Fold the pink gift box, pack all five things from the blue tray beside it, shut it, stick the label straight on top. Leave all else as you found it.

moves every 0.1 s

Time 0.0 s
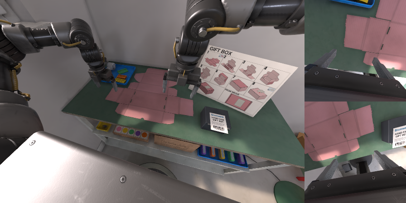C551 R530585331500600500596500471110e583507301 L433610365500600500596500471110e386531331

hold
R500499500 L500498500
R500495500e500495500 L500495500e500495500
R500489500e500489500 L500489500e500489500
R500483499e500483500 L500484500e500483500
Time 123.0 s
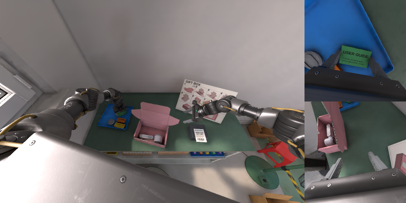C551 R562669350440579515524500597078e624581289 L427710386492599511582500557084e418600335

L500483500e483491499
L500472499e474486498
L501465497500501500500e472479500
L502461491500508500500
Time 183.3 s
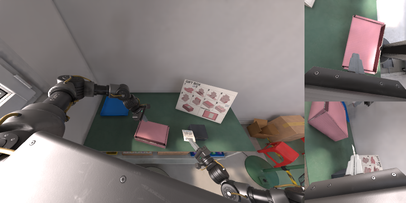C551 R563677311454515588502402518000e631619237 L491672344541591489475500403000e408584340

R452497511500503500500
R451497513500503501500e470521516
R451497512499503501500e467520517
R451497512499503500500
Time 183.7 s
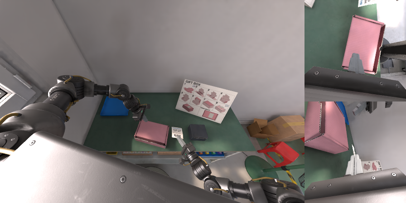C551 R543676316458516589503402519000e619627243 L491672343541591489475500403000e408584340

R451499510499503500500
R451499510500503500500
R450501509500503500500e455519510
R450502510499503500500e452517510
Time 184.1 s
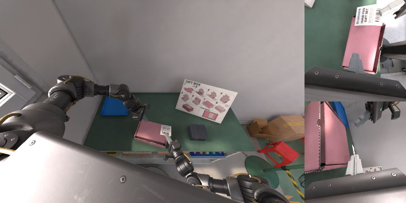C551 R523676321462516591504402519000e602636247 L491672344541591489475500403000e408584340

R452503509499503500500e452514507
R453504508499503500500e451512504
R461507506499503500500e455510502
R473510504499503500500
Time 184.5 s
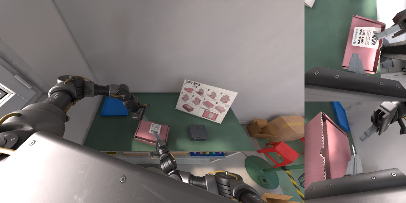C551 R504678324466517592505402520000e582641249 L491673343541591489475500403000e408584339

R486509502500503500500
R495505501
hold
R501500500499500500500
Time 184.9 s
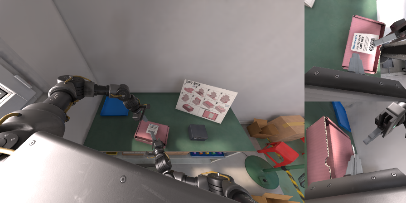C551 R500681325468517593506402520000e576642248 L491673343541591489475500403000e408584340

hold
hold
R506500497 L511504497
R511502494 L524509495
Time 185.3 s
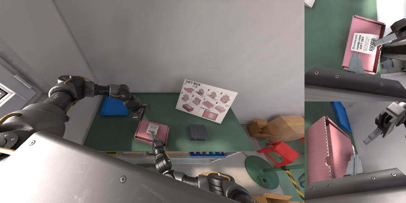C551 R501680324468518593506402520000e577642248 L492673343541591489475500403000e409584340

R513510494 L536515493e533513506
R511517496 L542518492e539515505
R506517498 L537523492e537518501
R502512499 L526526494e529519497
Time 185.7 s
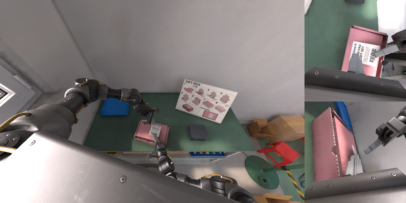C551 R505686323468518593506402520000e578643245 L507681340541591489475499403000e423591341

R499506500 L514523496
L506518497
L502513499
R501500499500500499514 L502511499
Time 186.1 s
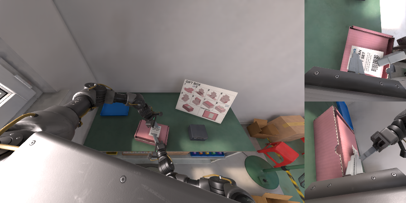C551 R505687323468518593506402520000e577643245 L511689339541591489475500403000e429596340

R501500499500500500508 L501507500
R500500500500500500500
hold
R500500499
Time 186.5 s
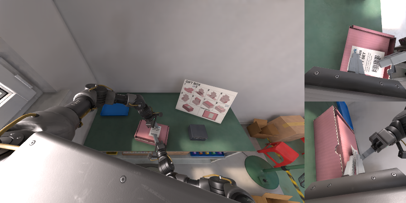C551 R505687323468518593505402520007e577643245 L512690339541591489475500403000e429597340

R499500495
R498499489
R495496481
R496493477 L500503500
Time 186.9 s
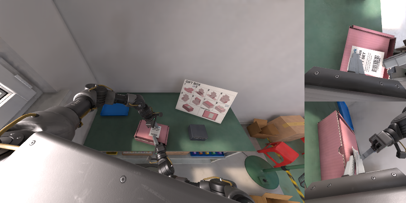C551 R504687318468518593505402520007e578644243 L512690339541591489475500403000e429597340

R505488475 L499498497
R516484476500500500540e524498491 L498494493
R528481479501500500540e534495494 L496495483
R535481483501500500540e540492492 L494499475
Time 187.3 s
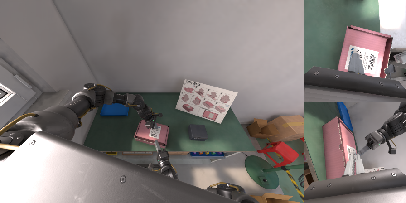C551 R509681308468518593505402521009e586643238 L511688336541591489475500403000e427596339

R540483487500500500540e543490484 L494505479
R542484492500500501537e543488484 L497508490
R542486495501500501500e541486489 L499507498
R539488496e537485494 L500503500
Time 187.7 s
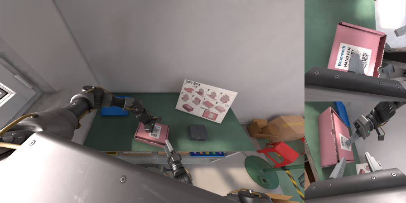C551 R526674304468518593505402521060e604638233 L509690331541591489475500403000e426599338

R530491497 L499498498
R521493499 L499493495
R511496499 L497493485
L494499476
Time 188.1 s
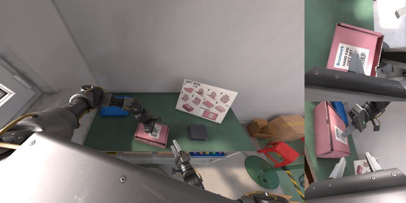C551 R535671303468518593506402520060e612634231 L508688328541591489475500403000e424598338

L494507478
L497510490
L499508498
L500502500
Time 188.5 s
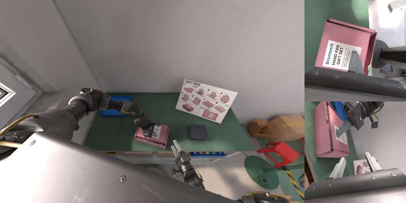C551 R536671303468517593506402520060e613634232 L507690322541591489475500403000e422601336

L500490501e499492505
L497475502500500500540e495483508
L483466509500500500540e479475508
L467466514500500500540e466471505
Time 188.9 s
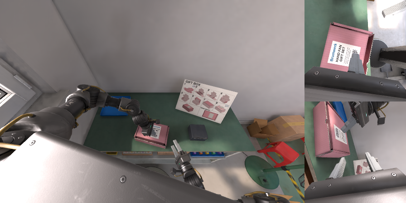C551 R536671303468517593506402520060e612634231 L506684323541591489475500403000e418595338

L455471520500500500540
L451477522500500500540
L453482522499500500530
L456484520
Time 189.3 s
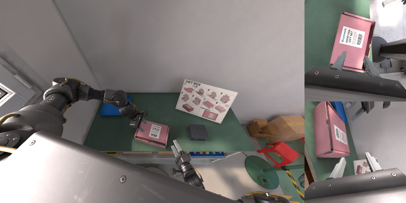C551 R536671303468517593506402520060e613634231 L486672332541591490475500403059e401584336

L467487515
L477490511
L488495506
hold
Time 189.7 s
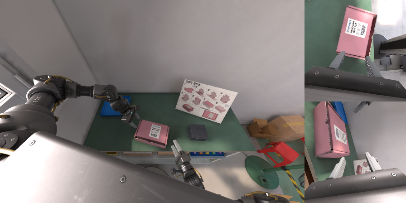C551 R536671303468517593506402520060e613634231 L475667337541591489475500403060e392579333

L499500500
hold
hold
hold
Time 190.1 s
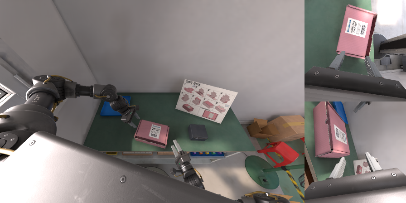C551 R536671303468517593506402520060e613634231 L475667337541591489475500403060e391579333

hold
hold
hold
hold
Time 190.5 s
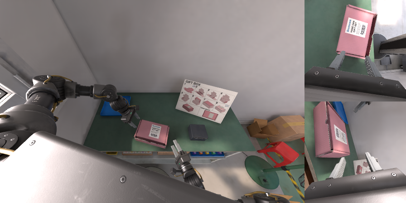C551 R536671303468517593506402520060e613634231 L475667337541591489475500403060e391579333

hold
hold
hold
hold
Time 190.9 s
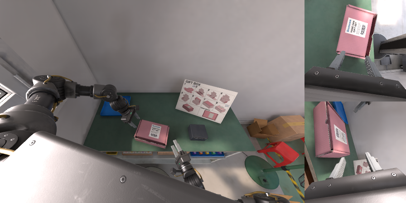C551 R536671303468517593506402520060e613634231 L475667337541591489475500403060e391579333

done
